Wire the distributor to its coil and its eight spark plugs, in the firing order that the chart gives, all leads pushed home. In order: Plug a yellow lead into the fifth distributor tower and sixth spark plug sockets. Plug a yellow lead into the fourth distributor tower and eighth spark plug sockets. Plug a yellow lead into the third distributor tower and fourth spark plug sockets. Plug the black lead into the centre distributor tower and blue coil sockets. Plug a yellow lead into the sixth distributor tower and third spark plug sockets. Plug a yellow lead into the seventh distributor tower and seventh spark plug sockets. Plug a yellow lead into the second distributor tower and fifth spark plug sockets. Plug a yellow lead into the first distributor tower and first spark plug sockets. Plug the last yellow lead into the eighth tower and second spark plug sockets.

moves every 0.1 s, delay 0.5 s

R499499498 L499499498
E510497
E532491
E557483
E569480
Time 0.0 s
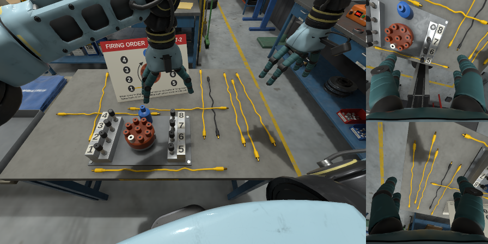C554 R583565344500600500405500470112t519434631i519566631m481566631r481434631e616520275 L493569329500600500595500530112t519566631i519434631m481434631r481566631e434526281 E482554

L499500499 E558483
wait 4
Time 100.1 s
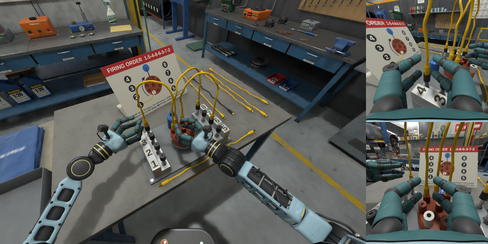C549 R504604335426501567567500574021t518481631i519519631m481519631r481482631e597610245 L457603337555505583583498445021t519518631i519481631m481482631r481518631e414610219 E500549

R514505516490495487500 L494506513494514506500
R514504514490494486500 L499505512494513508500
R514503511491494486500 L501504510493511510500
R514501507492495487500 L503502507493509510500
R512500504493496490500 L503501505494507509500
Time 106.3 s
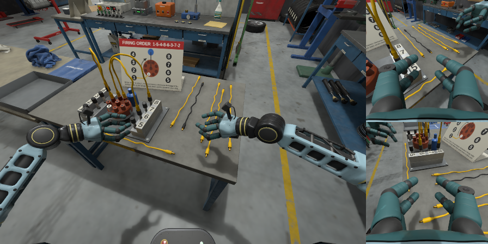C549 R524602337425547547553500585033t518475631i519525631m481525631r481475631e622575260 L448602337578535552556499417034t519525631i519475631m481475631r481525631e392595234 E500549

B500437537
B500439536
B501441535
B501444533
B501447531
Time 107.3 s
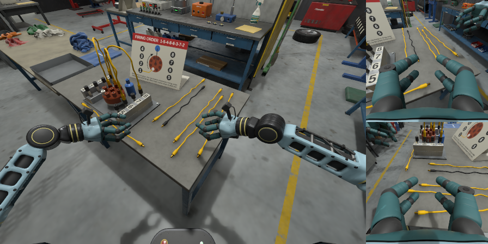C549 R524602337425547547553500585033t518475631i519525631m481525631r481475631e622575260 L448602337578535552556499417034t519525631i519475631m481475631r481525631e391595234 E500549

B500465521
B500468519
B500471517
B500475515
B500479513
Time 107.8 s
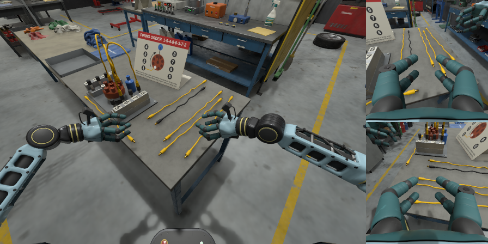C549 R524602337425547547553500585033t518475631i519525631m481525631r481475631e622575260 L448602337578535552556499417034t519525631i519475631m481475631r481525631e391595234 E500549

B500482511
B500486509
B500489506
B500493504
hold
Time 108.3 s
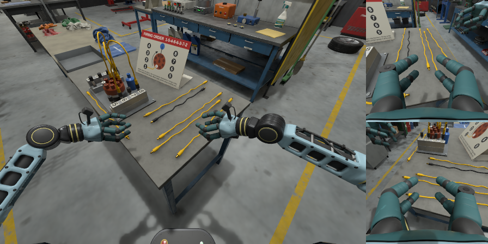C549 R524602337425547547553500585033t518475631i519525631m481525631r481475631e622575260 L448602337578535552556499417034t519525631i519475631m481475631r481525631e391595234 E500549

B501496503
B504490509
B508482517
B512475525
B516467532
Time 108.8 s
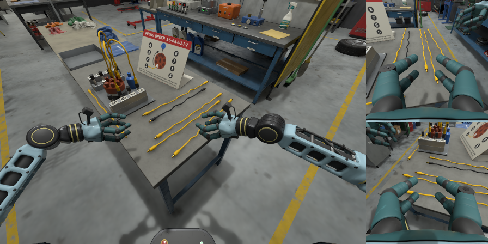C549 R524602337425547547553500585033t518475631i519525631m481525631r481475631e622575260 L448602337578535552556499417034t519525631i519475631m481475631r481525631e392595233 E500549

B519459539
B522453545
B525449551
B528444555
B530440558
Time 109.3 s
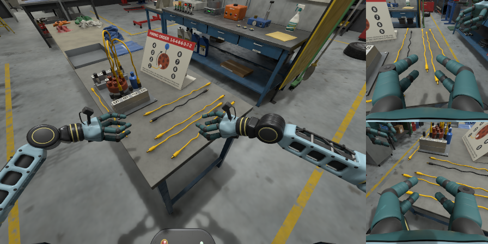C549 R525602337425547547553500585033t518475631i519525631m481525631r481475631e623575260 L449602337578535552556499417034t519525631i519475631m481475631r481525631e393595234 E500549

B531438561
B532437562
B532436563
B532437562
B531439560
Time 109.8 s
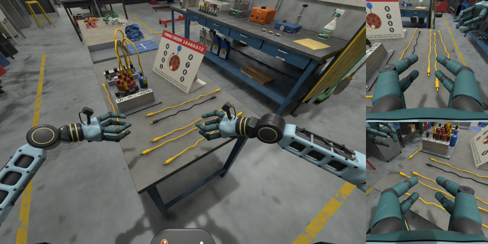C549 R524602337425547547553500585033t518475631i519525631m481525631r481475631e622575260 L448602337578535552556499417034t519525631i519475631m481475631r481525631e392595234 E500549

B530442557
B527445554
B525449550
B522455544
B519462537
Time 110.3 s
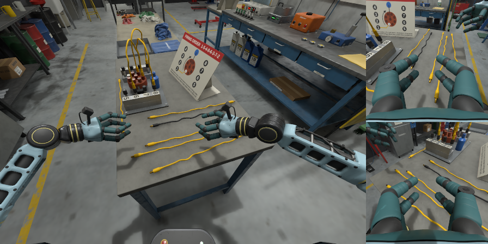C549 R524602337425547547553500585033t518475631i519525631m481525631r481475631e622575260 L448602337578535552556499417034t519525631i519475631m481475631r481525631e391595234 E500549

B515469530
B511476524
B507484516
B503492508
hold
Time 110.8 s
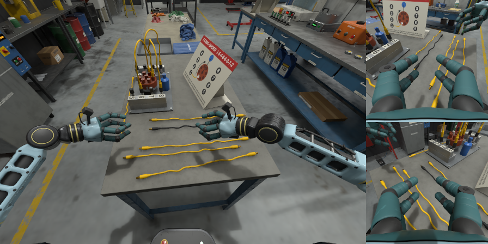C549 R524602337425547547553500585033t518475631i519525631m481525631r481475631e621575259 L448602337578535552556499417034t519525631i519475631m481475631r481525631e391595233 E500549

hold
hold
hold
hold
hold
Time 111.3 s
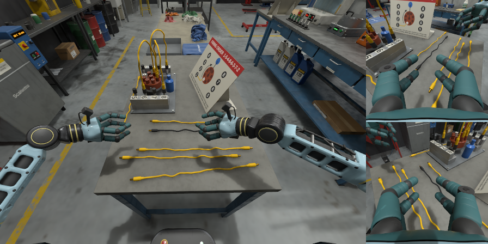C549 R524602337425547547553500585033t518475631i519525631m481525631r481475631e621575259 L448602336578535552556499417034t519525631i519475631m481475631r481525631e391595233 E500549

hold
hold
R508499499497499496500 L505498500498503503500
R517498500495497491500 L510497501495505507500
R523498501492495487500 L514497502493508512500
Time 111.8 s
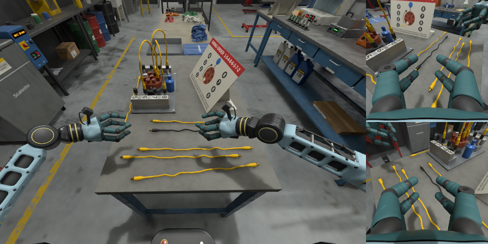C549 R524602337425547547553500585033t518475631i519525631m481525631r481475631e622575260 L448602337578535552556499417034t519525631i519475631m481475631r481525631e392595234 E500549

R525498503491494485500 L516497503491509515500
R525499505491493483500 L516498504491509517500
R524501507491492483500 L515499506491509518500
R524504510492491483500 L515501508492509518500
R523506513492490483500 L516503511492509518500
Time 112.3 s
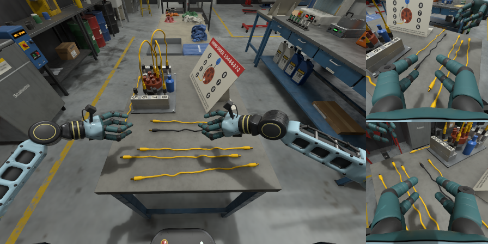C549 R527602337426551544552500586033t518475631i519525631m481525631r481475631e623574260 L450602337578539549553499415034t519525631i519475631m481475631r481525631e391593236 E500549

R522508516493490482500 L516506514493510518500
R522509519494490482500 L516507517493510519500
R521510521495490483500 L516509519494510519500
R521511522495490483500 L517509520495510519500
R520510522496490483500 L517510520496510519500
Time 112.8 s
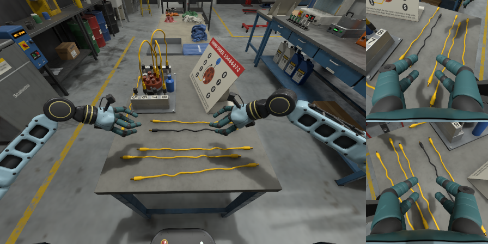C549 R539603340439574527540500591033t518475631i519525631m481525631r481475631e621570265 L457603339570565530540499408034t519525631i519475631m481475631r481525631e389586253 E500549

R520510522497490482500 L516509520496509520500
R520509521498490482500 L515509520497509520500
R520508521498490483500 L516509520497508520500
R520509520498490483500 L516511520498508520500
R520512519499490483500 L515514519498508521500
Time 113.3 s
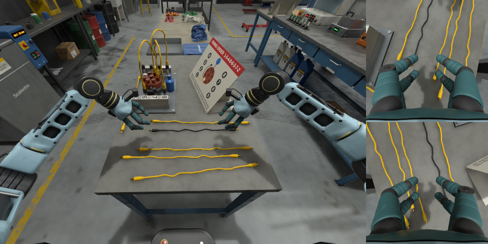C549 R549608348457590510525501597033t518475631i519525631m481525631r481475631e613570276 L464607347551585512525499403034t519525631i519475631m481475631r481525631e400584274 E500549

R520522516500491482500 L514523518499508521500
R518531514501491483500 L513533515500508520500
R513537509501493487500 L510538510501506515500
R508536504501496491500 L507537505501504509500
R503525500501498495500 L503525500501502504500
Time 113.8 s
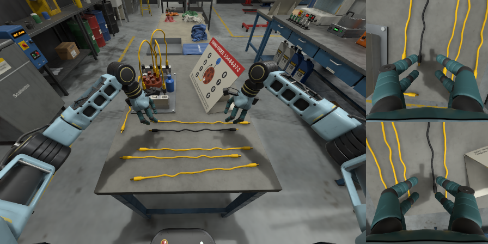C549 R558613358480598501510501600033t518475631i519525631m481525631r481475631e603567287 L470612356524597502512499401034t519525631i519475631m481475631r481525631e416578290 E500549

L501513498
hold
hold
hold
R500500499 L500500499
